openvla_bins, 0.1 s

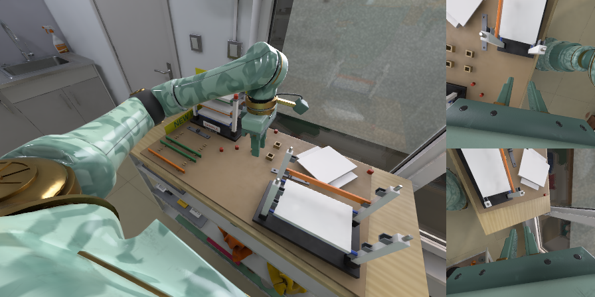R 457 72 221, 24 39 89, 50 -83 24, 16. L 99 -2 461, 10 75 66, -52 60 -61, 30. Base. Head 34 45. Camera 641, 0 -71 -71

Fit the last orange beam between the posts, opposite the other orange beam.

128 128 128 128 128 128 36 111 121 134 127 130 127 70 128 128 128 128 128
